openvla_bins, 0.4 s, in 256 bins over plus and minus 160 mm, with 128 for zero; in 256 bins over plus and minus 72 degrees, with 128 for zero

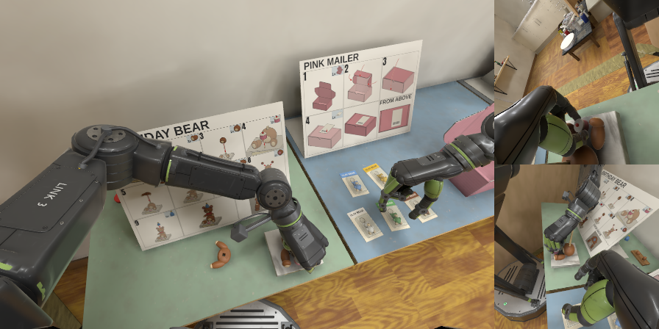R 323 97 504, -10 87 48, -97 -20 16, 28, tips 15 17 125, 15 77 125, 7 43 74, -10 41 66, -21 39 59. L 125 224 565, 13 53 84, -60 -63 49, 8, tips 17 -31 124, 15 -62 125, 7 -45 63, -10 -43 56, -22 -42 51. Base. Head 0 53. Camera 627, 0 -60 -80

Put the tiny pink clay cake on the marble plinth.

128 128 128 128 128 128 75 128 128 128 128 128 128 128 128 128 128 128 128 128 128 128 128 132 133 128 128 128 0 128 128 128 128 128 128 128 128 128 128 128 128 128 128 128 128 128 128 128 128
